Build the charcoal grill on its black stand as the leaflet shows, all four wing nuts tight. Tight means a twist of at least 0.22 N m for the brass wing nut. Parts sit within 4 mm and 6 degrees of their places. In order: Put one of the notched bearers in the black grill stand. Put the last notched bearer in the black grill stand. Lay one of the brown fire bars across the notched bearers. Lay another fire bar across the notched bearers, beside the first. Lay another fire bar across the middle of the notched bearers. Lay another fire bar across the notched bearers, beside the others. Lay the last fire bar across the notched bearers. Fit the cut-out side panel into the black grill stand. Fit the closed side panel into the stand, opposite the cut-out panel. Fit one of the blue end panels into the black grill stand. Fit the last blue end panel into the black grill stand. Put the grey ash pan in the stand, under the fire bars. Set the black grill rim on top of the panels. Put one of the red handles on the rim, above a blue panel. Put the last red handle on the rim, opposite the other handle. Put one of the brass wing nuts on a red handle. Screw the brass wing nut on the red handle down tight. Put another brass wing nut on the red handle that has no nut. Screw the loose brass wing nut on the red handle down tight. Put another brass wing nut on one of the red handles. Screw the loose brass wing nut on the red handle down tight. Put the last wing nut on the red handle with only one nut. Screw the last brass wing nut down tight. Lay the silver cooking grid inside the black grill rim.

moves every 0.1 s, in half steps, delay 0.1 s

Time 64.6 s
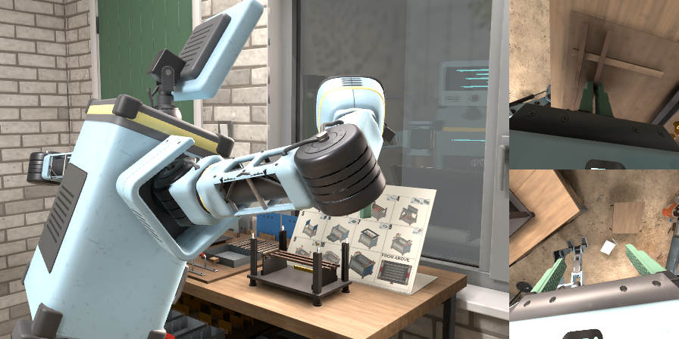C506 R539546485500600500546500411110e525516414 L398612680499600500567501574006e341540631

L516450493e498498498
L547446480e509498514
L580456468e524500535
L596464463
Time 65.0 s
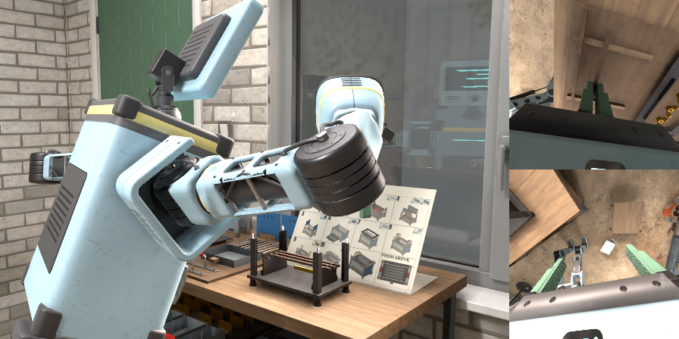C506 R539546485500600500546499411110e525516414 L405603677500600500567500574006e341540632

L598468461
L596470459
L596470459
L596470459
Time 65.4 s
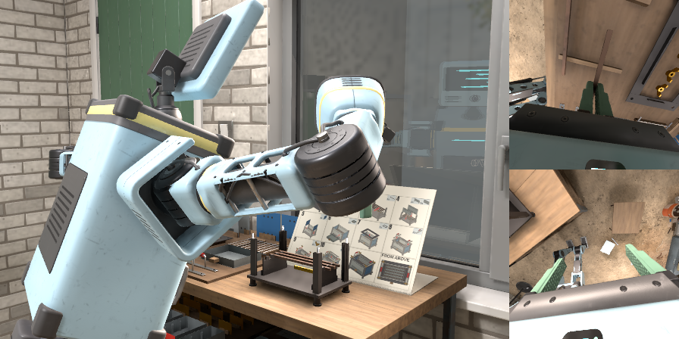C506 R539546485500600500546499411110e525516414 L426596668499600500567500574006e351538644

L596470457
L594470455
L594470453
L593470449
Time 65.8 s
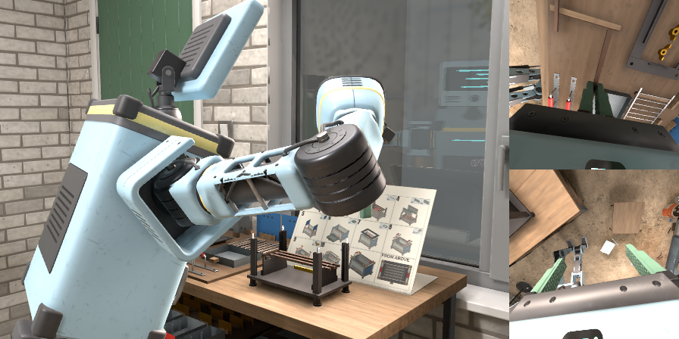C506 R539546485500600500546499411110e525516414 L447590659500600500567500574006e367535657

L591470446
L587470442e598472535
L585470440
L583468438502500498500
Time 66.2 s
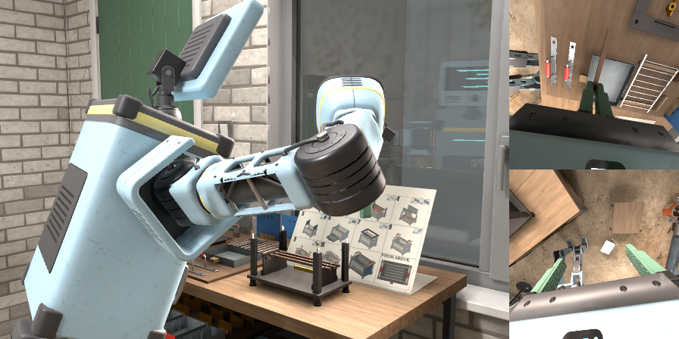C506 R539546485500600500546499411110e525516414 L467583646500600499567501574006e389530666

L581470434
L579474432
L578480428e611474491
L574488422e609474483
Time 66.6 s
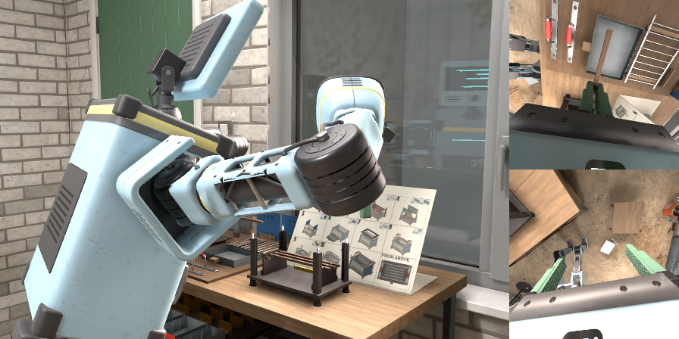C506 R539546485500600500546499411110e525516414 L484578632500600500567500574006e413524668

L570492417e607478475
L568496415e604482469
L568498415500500498500
L568498415
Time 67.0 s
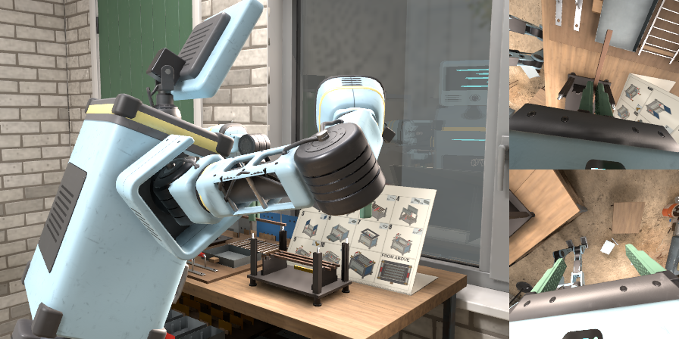C506 R539546485500600499546499411110e525516414 L500576613500600500568500574006e437519663

L568496413
L568496413e591486440
L566502417
L555524431500500498500
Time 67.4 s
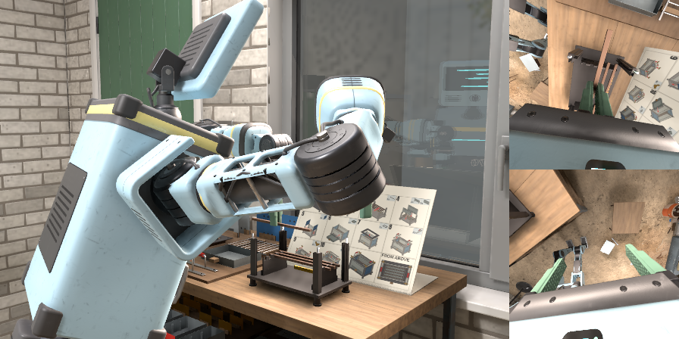C506 R539546485500600500546499411110e525516414 L515576594500600499568500574006e458517652

L541550448
L521564473
L506566492
L500560502e504526500
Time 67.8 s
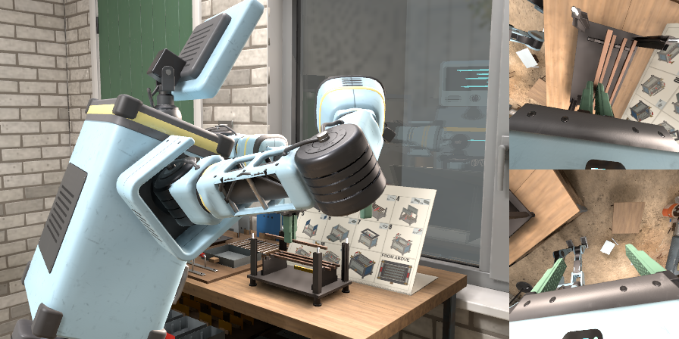C506 R540546485500600500546499411110e525516414 L522586585501600500567500574006e470522643

L498550502
L498528500
hold
hold
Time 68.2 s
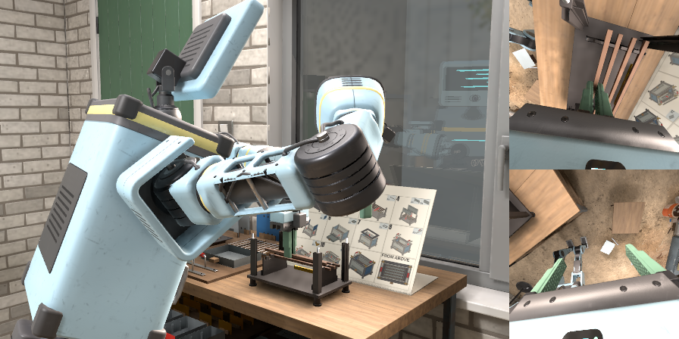C506 R540546485500600500546500411110e525516414 L522595585501600499567500574006e471527643

L498504500
L498510500498500500500
L498512500
L500510502
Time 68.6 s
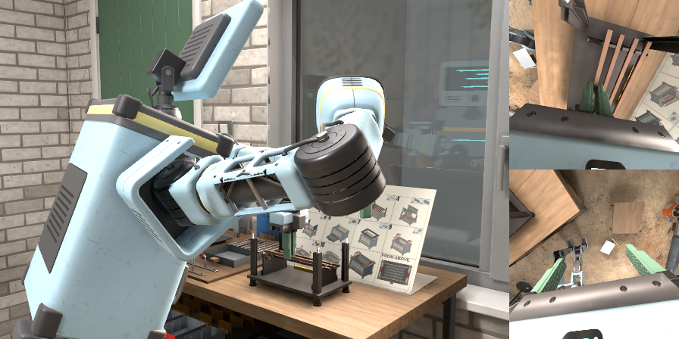C506 R539546485500600500546500411110e525516414 L522596585501600499567500574006e471527643

L500514500
L500520500
L500514500
hold
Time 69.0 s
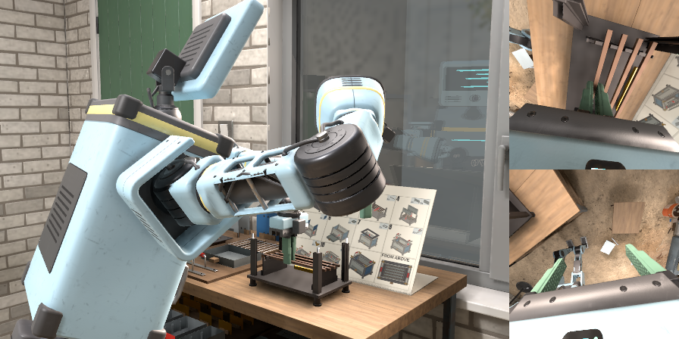C506 R539546485500600500546500411110e525516414 L521600585501600499567500574006e471529643

hold
L500500500500500500510
L500500500500500500508
hold
hold
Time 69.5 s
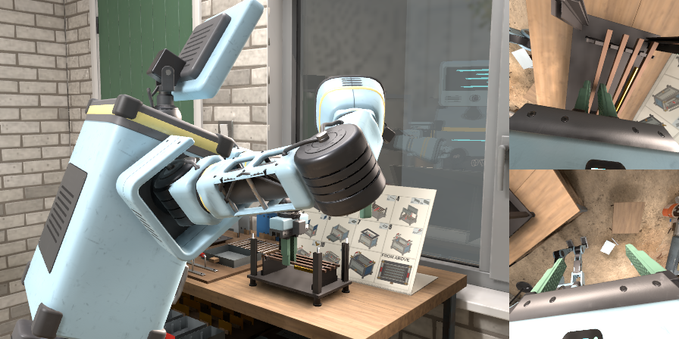C506 R539546485500600500546500411110e525516414 L522600585501600499567500574014e471530643

L500486500
L500458500
L500432500
L500416500e492452502
